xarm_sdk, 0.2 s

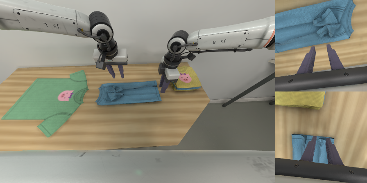R 470 -142 845, 0 0 -100, -100 -5 0, 30. L 513 108 904, 24 0 -97, -2 100 0, 36. Base. Head 0 54. Camera 143 0 1263, 59 0 -81, 0 -100 0
right.set_servo_cartesian([469.6, -142.0, 845.2, -180.0, 0.0, -87.0])
right.set_gripper_position(198)
left.set_servo_cartesian([512.8, 107.9, 903.7, -180.0, 14.0, -179.1])
left.set_gripper_position(239)
base.move(0.0, 0.0, 0.0)
head.move(0.0, 54.1)

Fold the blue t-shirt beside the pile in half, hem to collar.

right.set_servo_cartesian([472.6, -131.0, 844.2, -180.0, 0.0, -85.5])
left.set_servo_cartesian([513.8, 101.9, 903.7, -180.0, 14.1, -179.9])
base.move(0.0, 0.0, -1.7)
head.move(0.1, 54.0)
